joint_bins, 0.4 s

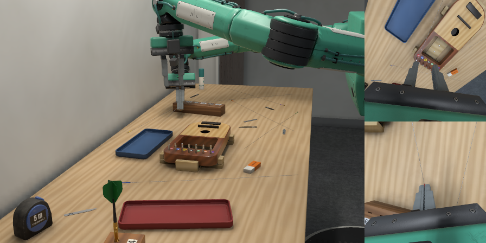R joints 88 16 -91 61 -68 73 -59, 722 -3 41, -9 44 -89, 98 18 -1, 1. L joints 107 49 -92 82 97 -106 -34, 645 370 215, -5 8 -100, -92 -39 1, 30. Torso joints 507. Base. Camera 339 1514 462, 23 -93 -29, -97 -23 -2

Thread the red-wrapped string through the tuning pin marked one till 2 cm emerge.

122 130 129 129 128 122 126 0 117 130 126 130 116 138 92 69 128 128 128 128
